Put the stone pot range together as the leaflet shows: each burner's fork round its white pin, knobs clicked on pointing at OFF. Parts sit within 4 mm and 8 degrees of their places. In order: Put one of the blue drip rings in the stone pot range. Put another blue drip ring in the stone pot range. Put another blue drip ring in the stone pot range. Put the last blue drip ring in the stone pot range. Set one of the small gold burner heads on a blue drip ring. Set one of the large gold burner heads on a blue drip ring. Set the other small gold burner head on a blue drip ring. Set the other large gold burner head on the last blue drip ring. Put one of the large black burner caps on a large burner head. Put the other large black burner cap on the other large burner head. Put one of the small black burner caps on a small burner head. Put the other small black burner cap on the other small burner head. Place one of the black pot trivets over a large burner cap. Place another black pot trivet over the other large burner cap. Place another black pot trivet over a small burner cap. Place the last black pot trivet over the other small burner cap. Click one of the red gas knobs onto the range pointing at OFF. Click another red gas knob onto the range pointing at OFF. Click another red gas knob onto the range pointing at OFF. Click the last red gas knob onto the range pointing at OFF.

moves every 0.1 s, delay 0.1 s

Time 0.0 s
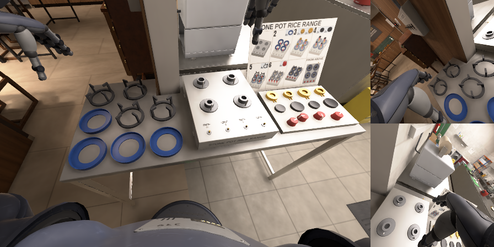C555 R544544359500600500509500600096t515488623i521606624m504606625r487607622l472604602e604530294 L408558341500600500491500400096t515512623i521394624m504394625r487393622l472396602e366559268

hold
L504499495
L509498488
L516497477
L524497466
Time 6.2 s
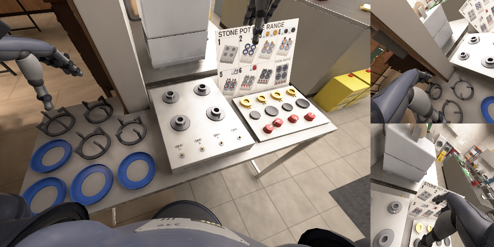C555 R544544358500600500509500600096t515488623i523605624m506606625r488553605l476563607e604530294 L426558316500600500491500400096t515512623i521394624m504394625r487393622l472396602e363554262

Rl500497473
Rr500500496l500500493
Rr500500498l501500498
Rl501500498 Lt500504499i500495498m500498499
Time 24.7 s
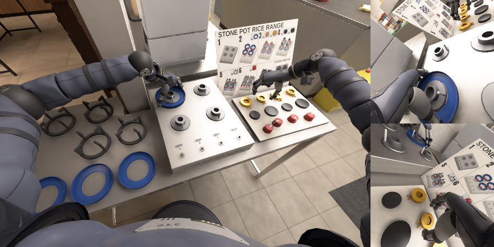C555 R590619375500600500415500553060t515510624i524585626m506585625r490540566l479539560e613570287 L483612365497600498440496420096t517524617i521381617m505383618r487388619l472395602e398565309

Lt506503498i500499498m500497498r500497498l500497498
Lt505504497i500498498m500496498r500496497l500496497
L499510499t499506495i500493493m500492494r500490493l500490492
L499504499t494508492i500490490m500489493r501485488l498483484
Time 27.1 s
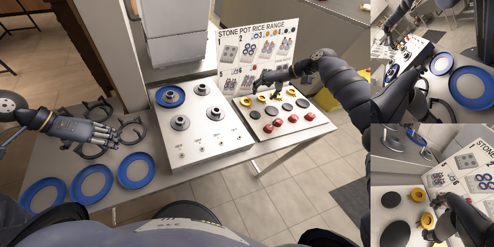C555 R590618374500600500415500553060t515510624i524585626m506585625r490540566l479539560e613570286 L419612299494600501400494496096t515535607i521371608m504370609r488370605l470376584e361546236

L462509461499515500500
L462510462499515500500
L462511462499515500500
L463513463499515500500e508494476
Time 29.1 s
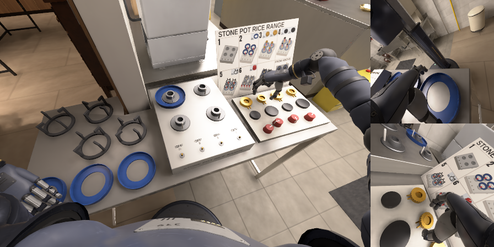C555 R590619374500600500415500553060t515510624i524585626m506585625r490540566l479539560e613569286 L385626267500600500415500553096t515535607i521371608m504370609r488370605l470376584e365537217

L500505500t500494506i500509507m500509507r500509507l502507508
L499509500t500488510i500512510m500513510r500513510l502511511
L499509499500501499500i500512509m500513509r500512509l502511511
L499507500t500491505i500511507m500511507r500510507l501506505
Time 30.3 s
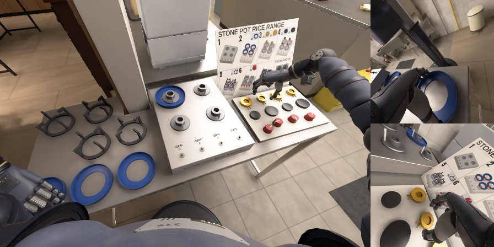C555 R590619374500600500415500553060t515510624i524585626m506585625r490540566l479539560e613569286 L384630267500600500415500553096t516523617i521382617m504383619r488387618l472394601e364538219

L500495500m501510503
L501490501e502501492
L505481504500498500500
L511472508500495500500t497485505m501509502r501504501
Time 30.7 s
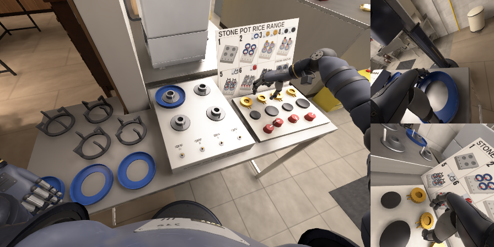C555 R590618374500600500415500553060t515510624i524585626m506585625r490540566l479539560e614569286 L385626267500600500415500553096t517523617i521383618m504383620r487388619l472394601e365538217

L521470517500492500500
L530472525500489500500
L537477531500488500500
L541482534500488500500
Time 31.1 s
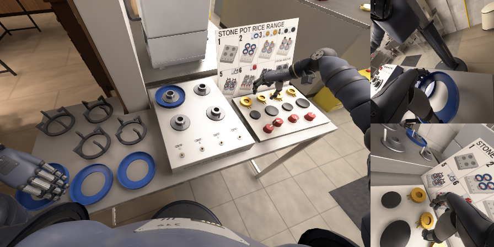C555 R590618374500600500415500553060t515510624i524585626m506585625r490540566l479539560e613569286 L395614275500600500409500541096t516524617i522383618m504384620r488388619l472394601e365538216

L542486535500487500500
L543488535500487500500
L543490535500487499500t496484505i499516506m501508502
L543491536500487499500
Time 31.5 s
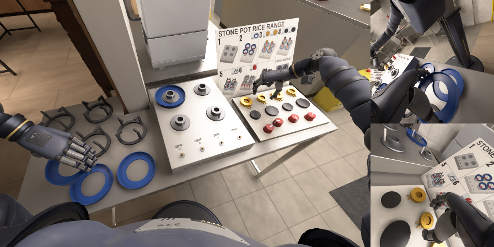C555 R590618374500600500415500553060t515510624i524585626m506585625r490540566l479539560e613569286 L413608290499600499403500523096t516524617i522383618m504384620r488388619l472394601e362542228

L543493536500487499500
L544494536500487500500
L544494536500487500500
L544493536501487499500
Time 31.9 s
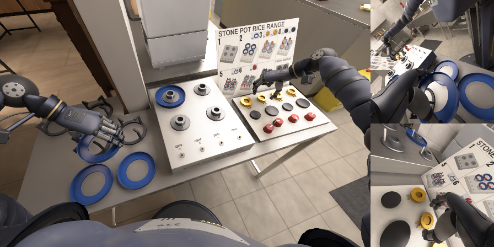C555 R590618374500600500415500553060t515510624i524585626m506585625r490540566l479539560e613569286 L432605306500600498400500504096t515523617i522383618m504384620r488388619l472394601e361549246

L543493537501487499500t498485505i498516506e511513550
L543494536501487500500
L544494536501487500500
L544494536501487500500
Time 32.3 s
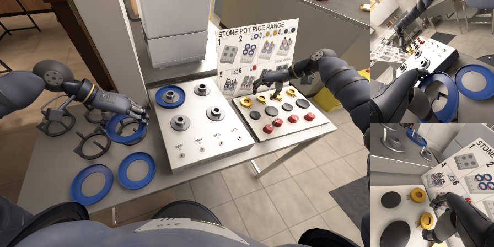C555 R590619374500600500415500553060t515510624i524585626m506585625r490540566l479539560e613569286 L451602321500600498401500485096t515524617i522383618m504384620r488388619l472394601e365555267

L543493537500487500500
L543493537500487500500
L544494537501488500500t499485505m501507502r500505502e532501544
L544494536501488500500e536498542
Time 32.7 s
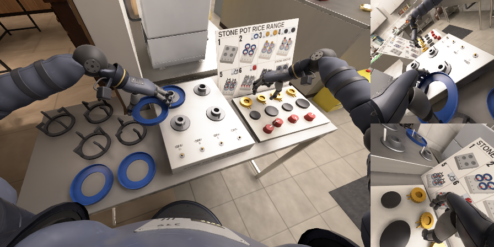C555 R590619374500600500415500553060t515510624i524585626m506585625r490540566l479539560e613569286 L470599337501600497406500466096t515524617i522383618m504384620r488388619l472394601e377559288

L543494536501487500500e537497538
L543495537501487500500
L543495537501487500500
L543496537501487500500r501506502
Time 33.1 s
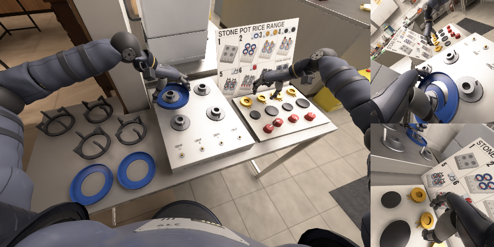C555 R590618374500600500415500553060t515510624i524585626m506585625r490540566l479539560e613569286 L489596352502600497414500449096t515524617i521383618m504384620r487388619l472394601e393558306

L543497537501487500500
L543499536501487500500
L541502535501488500500
L537506532501489500500
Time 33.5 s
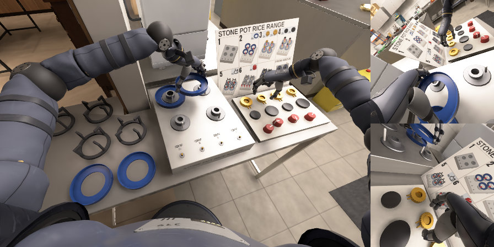C555 R590618374500600500415500553060t515510624i524585626m506585625r490540566l479539560e613569286 L507595367503600497425500434096t516524617i521383618m504384620r488389619l472394601e413557317

L527510524502492500500e534498509
L516512515502495500500e520501504
L505508508
hold
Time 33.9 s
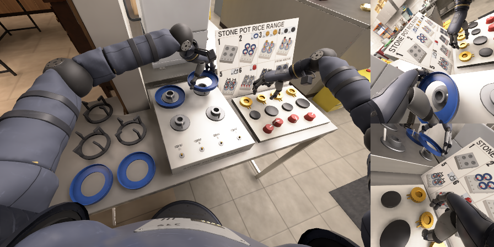C555 R590619374500600500415500553060t515510624i524585626m506585625r490540566l479539560e613569286 L518600376503600498432500426096t516524617i521383618m504384620r488389619l472394601e428557321

hold
L500500500
hold
L500501500500499500500
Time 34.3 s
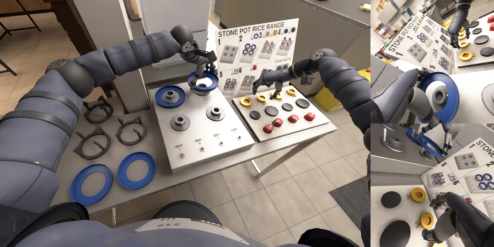C555 R590619374500600500415500553060t515510624i524585626m506585625r490540566l479539560e613569286 L518600377503600498432501426096t516524617i521383618m504384620r488389619l472394601e429557321

L500504500501499500500
L500510499
L499515499
L499518500
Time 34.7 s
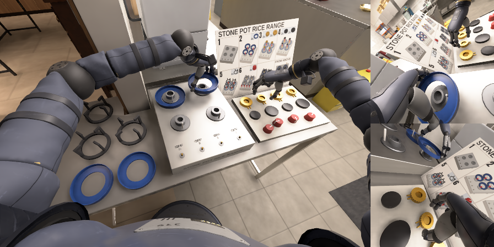C555 R590619374500600500415500553060t515510624i524585626m506585625r490540566l479539560e613569286 L518603377503600499433502426096t516524617i521383618m504384620r488389619l472394601e429559321

L500518500t497485505i498515505m502506501r501507502
L500515500
L500511500
L500507500
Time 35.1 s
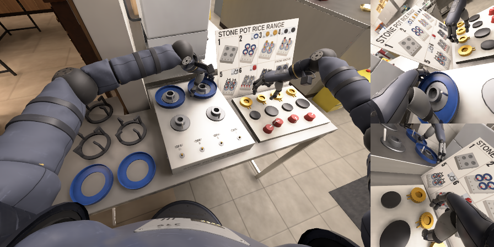C555 R590619374500600500415500553060t515510624i524585626m506585625r490540566l479539560e613569286 L518610377503600499433502426096t516524617i521383618m504384620r488389619l472394601e429563321

L500504500
hold
hold
Lt502487505i498511504m501505501r501505502
Lt498496502i499504502m500502501r500502501
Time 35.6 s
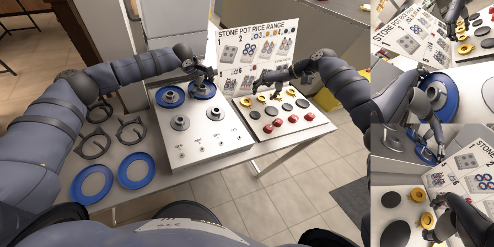C555 R590619374500600500415500553060t515510624i524585626m506585625r490540566l479539560e613569286 L518612377503600499433501426096t515524617i521383618m504384620r488389619l472394601e429564321

Lt500501499i500499499m500499499r500499500l500499499
L500500499t496502498i500498498m500498498r500498498l500498498
Lt500503497i500497497m500497497r500497497l500496497
L500499500t500504497i500496497m500496497r500496497l500496497
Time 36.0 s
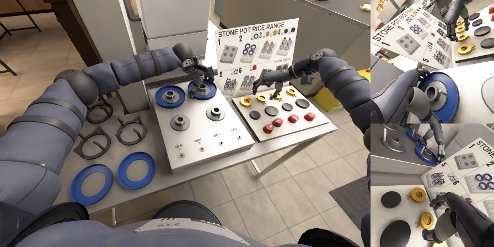C555 R590619374500600500415500553060t515510624i524585626m506585625r490540566l479539560e613569286 L518612377503600499433501426096t516526616i522381617m504382619r488387619l473395602e429564321

L500494501t499508492i500490492m500489491r500485488l497482484
L499487500t500507493i500491492r500486490l497484486
L495480496500502500500t500504495i500494494r500490492
L488478491500505500500t501501498r500495496l499495495e485487499
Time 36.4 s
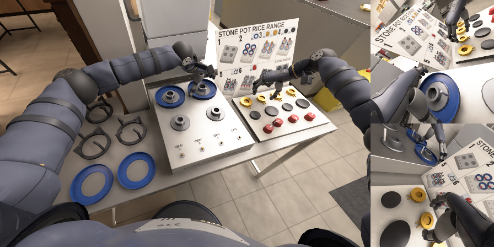C555 R590619374500600500415500553060t515510624i524585626m506585625r490540566l479539560e613569286 L518609377503600499433502426096t514535608i522373610m504373611r488375609l471381590e429563321

L477481483500509501500r500498498l499497497
L467487475500512501500i499500500
L460495470499514500500
L457500468499515500500
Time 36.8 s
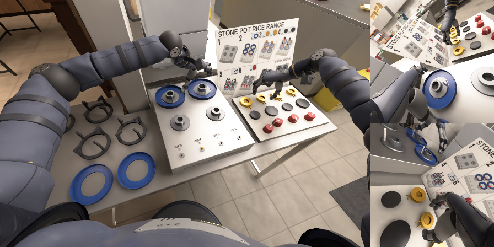C555 R590619374500600500415500553060t515510624i524585626m506585625r490540566l479539560e613569286 L509601370502600500425501434096t516535607i521371607m504371609r487370605l469376585e417559318

L457505467499515500500
L457507467499515500500
L458508467499516501500e459502472
L458508466500516501500e462501470
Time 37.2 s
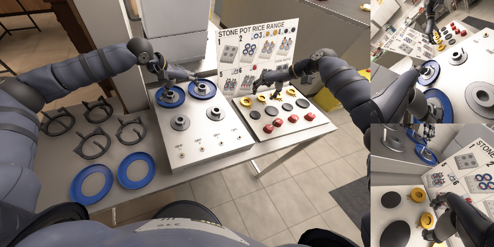C555 R590619374500600500415500553060t515510624i524585626m506585625r490540566l479539560e613569286 L490603356502600499412501452096t516535607i521371607m504371609r488370605l469376584e398561308

L459509465500515500500e465502468
L460509464499515500500e468501467
L461509464499515501500e469499465
L461509463499515501500e472498464
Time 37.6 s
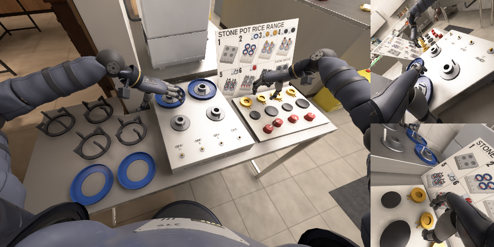C555 R590619374500600500415500553060t515510624i524585626m506585625r490540566l479539560e613569286 L473606341501600499404501474096t515535607i521371607m504371609r488370605l469376584e382562295

L462509462499515500500e474496462
L463509461499515500500
L464509460500515501500
L465509460500516501500
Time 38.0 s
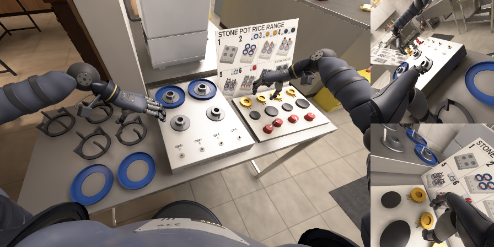C555 R590619374500600500415500553060t515510624i524585626m506585625r490540566l479539560e613569286 L456610325501600499400501496096t515535607i521371607m504371609r488370605l469376584e370560278

L466508459499516500500
L466508458499515500500
L466509457500515501500
L467510457500515501500
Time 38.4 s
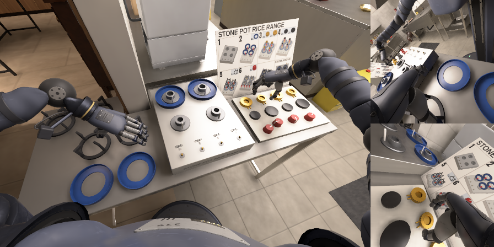C555 R590619374500600500415500553060t515510624i524585626m506585625r490540566l479539560e613569286 L442613307500600500402500518096t515535607i521371607m504371609r488370605l469376584e363555260

L468511457499515500500
L469513459499515500500
L471516462500514501500e500485470
L475518467500512501500e501489476
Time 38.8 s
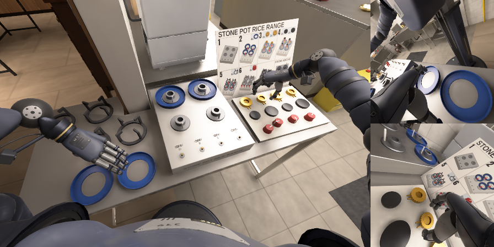C555 R590619374500600500415500553060t515510624i524585626m506585625r490540566l479539560e613569286 L428618289500600500408500540096t515535607i521371607m504371609r488370605l469376584e361547243

L483518476499509500500e501496487
L490517487499506500500e500500497
L496510495e500500501
hold
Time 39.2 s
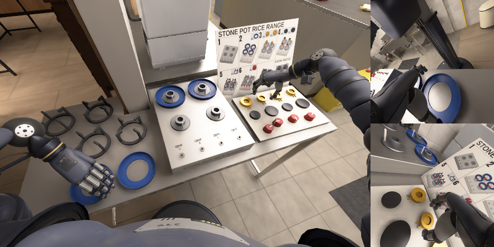C555 R590618374500600500415500553060t515510624i524585626m506585625r490540566l479539560e613569286 L420625279500600500415500552096t516535607i521371607m504371609r487370605l469376584e361544237

L500500500
L500500500
L500501500t500497503i500503503m500504503r500504503l501502503
L500504501t500490509i500511510m500512510r500511510l503509510
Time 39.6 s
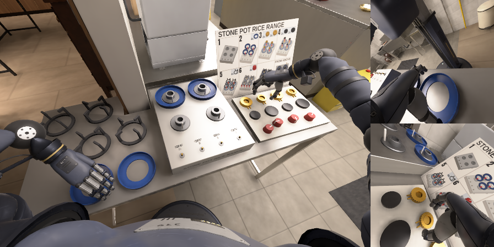C555 R590619374500600500415500553060t515510624i524585626m506585625r490540566l479539560e613569286 L420626278500600500415500553096t516535607i521371607m504371609r487370605l469376584e361544237

L501508501t500489509i500512510r500511509
L501509500t500491507i500513510m500512509r500512509l502510510
L500507500t500494504i500508505m500506504r500506504l500505504
Lt500500502i500504502m500501500r500506504l500506504
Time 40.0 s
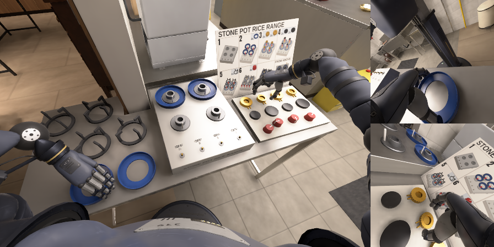C555 R590619374500600500415500553060t515510624i524585626m506585625r490540566l479539560e613569286 L420629278500600500415500553096t515526615i521381617m504382619r488382615l472385594e361545238

Lt500500499i500506502r500505503l500504503
Lm500500499
Lt500495501i500508504m500504502r500504502l500504503
Lt499493503i500510505m500506503r500502501l500504503
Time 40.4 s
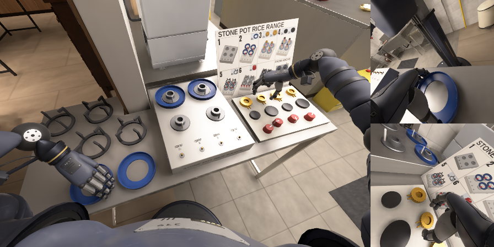C555 R590619374500600500415500553060t515510624i524585626m506585625r490540566l479539560e613569286 L420630278500600500415500553096t516527615i521383618m504383619r488388619l472391599e361545239

Li500511505m500506503r500503501
L500500500t499494502i499513505m501507502r500504501
L500498500t498495502i499514506
L500495499t497494502i499515506m501508502
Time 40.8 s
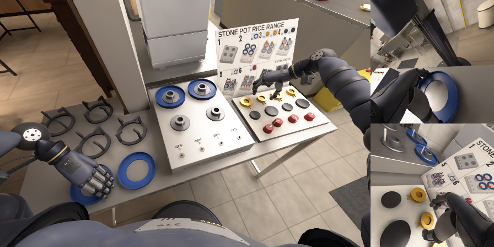C555 R590619374500600500415500553060t515510624i524585626m506585625r490540566l479539560e613569286 L420629278500600500415500553096t517523617i521382618m503383620r487388619l472395602e361545239

L501490500t495493502r501504501
L505482503
L512475508t496491503i499516506m501508502
L522472516500499500500t496490503m501509502
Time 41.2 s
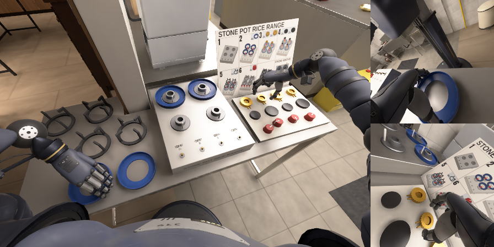C555 R590619374500600500415500553060t515510624i524585626m506585625r490540566l479539560e613569286 L421625279500600500415500553096t517523617i521382618m504384620r488388619l472395602e361544237

L531473522t496489504i499517506
L536476526499499500500t496487504r501505501
L539479527499499500500
L540482528500498500500t497485505i499517506m501509502
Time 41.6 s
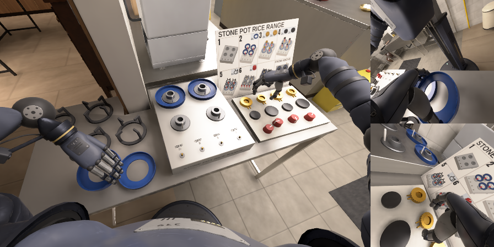C555 R590619374500600500415500553060t515510624i524585626m506585625r490540566l479539560e613569286 L433614287499600500414500552096t516524617i521383618m504384620r488389619l472395602e361550249

L541483528500498500500
L541484528t497486504r501503501
L541486528500499500500e524511553
L541487529500499500500t498487504i498516506m501508502e526507550
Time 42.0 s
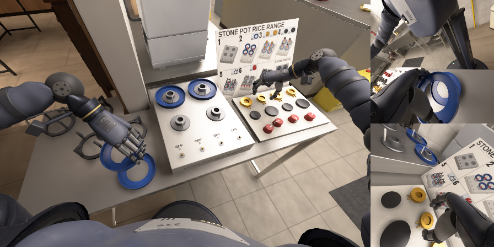C555 R590619374500600500415500553060t515510624i524585626m506585625r490540566l479539560e613569286 L451606300499600499413500550096t515524617i522383618m504384620r488389619l472395602e367559271

L541487529500498500500e529505547
L541488528t498486504i498517506m501509502r500505502
L542488528500499500500
L542490529500499500500
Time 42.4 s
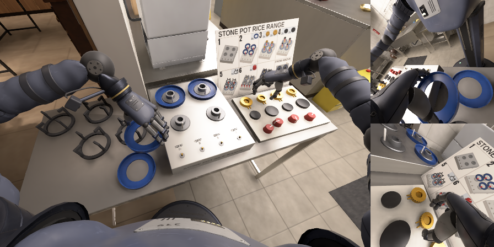C555 R590619374500600500415500553060t515510624i524585626m506585625r490540566l479539560e613569286 L468601312498600498412500548096t515524617i521383618m504384620r488388619l472395602e380561292

L541492529500498499500
L539495527
L535499524500499500500t497487504r501506502e535499524
L525504517e525498516
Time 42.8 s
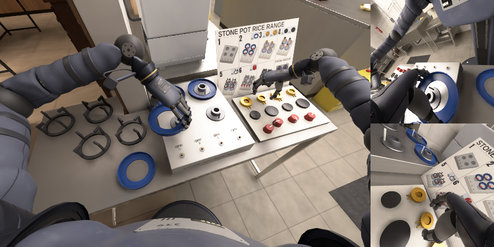C555 R590619374500600500415500553060t515510624i524585626m506585625r490540566l479539560e613569286 L486597325499600497411500546096t516523617i521383618m504384620r488389619l472395602e396562308

L515508511
L506507505
L501502501
hold
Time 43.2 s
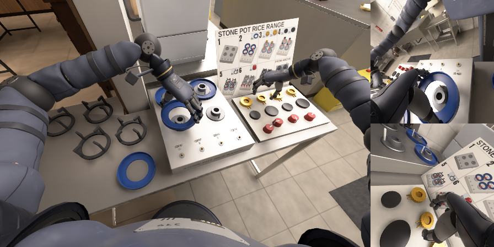C555 R590619374500600500415500553060t515510624i524585626m506585625r490540566l479539560e613569286 L494600330498600497411500546096t516524617i521383618m504384620r488389619l472395602e404562312

hold
L500501500499499500500
L500504500
L500510500
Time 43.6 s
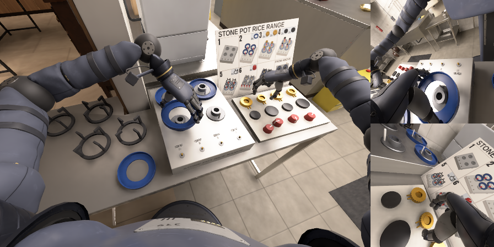C555 R590619374500600500415500553060t515510624i524585626m506585625r490540566l479539560e613569286 L494600330499600497411500546096t516524617i521383618m504384620r488389619l472395602e404562312

L500515500
L500518500t496488504i498518506m502509502r501507502
L500518499
L500515499
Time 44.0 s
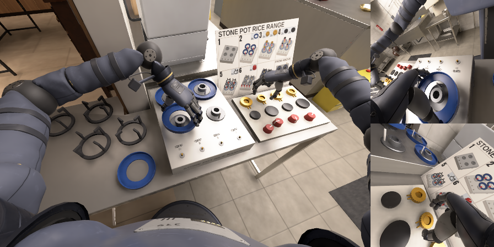C555 R590619374500600500415500553060t515510624i524585626m506585625r490540566l479539560e613569286 L494606330499600496411501545096t516524617i521383618m504384620r488389619l472395602e404565312

L500511500
L500507500t497488504i498516506m501508502
L500504500
Lt497489504i498515506m501507502
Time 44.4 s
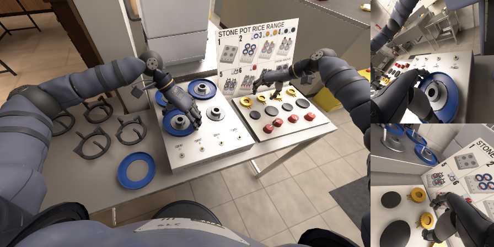C555 R590619374500600500415500553060t515510624i524585626m506585625r490540566l479539560e613569286 L494611330499600496411501545096t515524617i521384619m504385621r488389620l472395602e404568311

Lt497490503
Lt497491502i498515505r501506502
Lt497492502i498514505m501506501
Lt501495502i498510504m501505501r501504502
Lt498499501i499504502m500502501r500502501
Lt499502499i500500501m500500499r500500499l500499499
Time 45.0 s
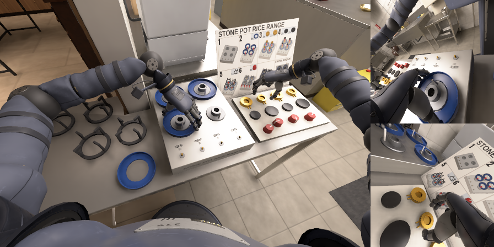C555 R590619374500600500415500553060t515510624i524585626m506585625r490540566l479539560e613569286 L494612330498600496411500545096t517524617i521382618m504384620r488389620l472395602e404568311

L500500500499500500500t498502498i500499499m500498498r500498498l500498498
Lt501503498i500498498m500497498r500497498l500496497
L500500500t499504497i500497497m500496497r500496497l500494496
L500499499t497508493i500489490m500490492r500488491l498484486
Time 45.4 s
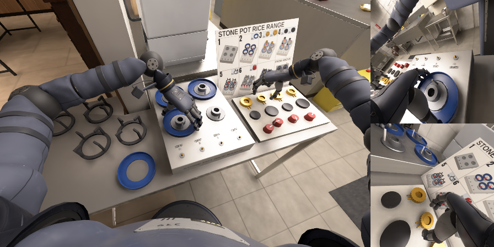C555 R590619374500600500415500553060t515510624i524585626m506585625r490540566l479539560e613569286 L494612330498600495411501545096t517528615i521380617m504381619r487386618l473395602e405568311

L500494499t498508491i500490490m500490491r500484488l497481483
L498489498t500505494i500493493
L492488492i500498498r500494495
L484490483501501500500e482492491
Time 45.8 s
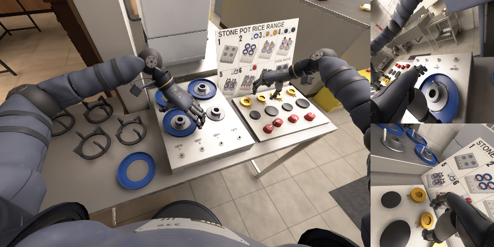C555 R590619374500600500415500553060t515510624i524585626m506585625r490540566l479539560e613569286 L493609329498600495411501545096t515536606i521370607m503371610r487371606l470377586e404567311

L474495474501503500500i500501501e471494483
L467499466501504499500e466498476
L464503462500504499500e464499471
L463505462500504500500
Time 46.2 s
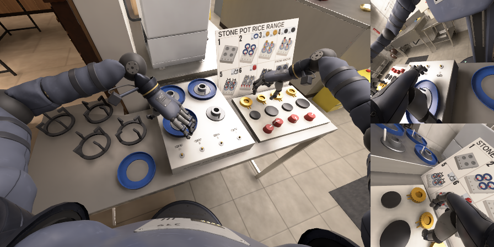C555 R590619374500600500415500553060t515510624i524585626m506585625r490540566l479539560e613569286 L482607317499600497413501549096t515536606i521371608m503371609r487370605l470376585e393566304

L464508462500505500500
L465510463500505500500
L466515464500504500500
L468520466501504500500
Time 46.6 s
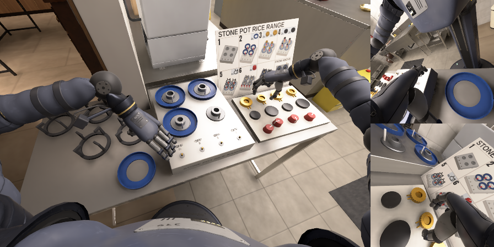C555 R590619374500600500415500553060t515510624i524585626m506585625r490540566l479539560e613569286 L466611301499600498416500555096t515536606i521371608m503371609r487370605l470376585e378565289

L474525473501504500500
L481528481500504500500
L489527489500503500500
L495521495500502500500
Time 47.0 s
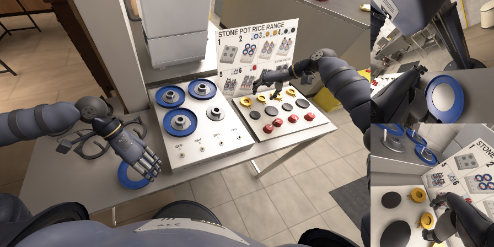C555 R590619374500600500415500553060t515510624i524585626m506585625r490540566l479539560e613569286 L456622291500600499420500559096t515536606i521371608m503371609r487370605l470376585e369564275

L498512498
hold
hold
hold
hold
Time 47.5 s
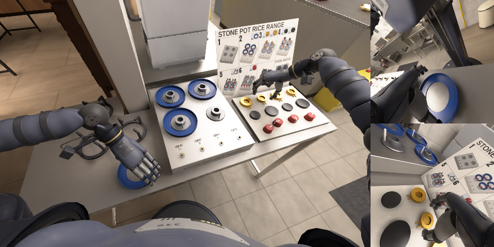C555 R590619374500600500415500553060t515510624i524585626m506585625r490540566l479539560e613569286 L455626290500600500420500560096t515536606i521371608m503371609r487370605l470376585e369565273

L500504501t500496504i500505504m501505504r500504504l501504505
L501508501500500499500t500489509i500513510m501512510r500512510l502511511
L501508500t500488510m500512510r500512510l502511511
L500506500t500490507i500512509m500513509r500513509l501506505
L500504500t500494504i500503502m500506504r500506504l500504503
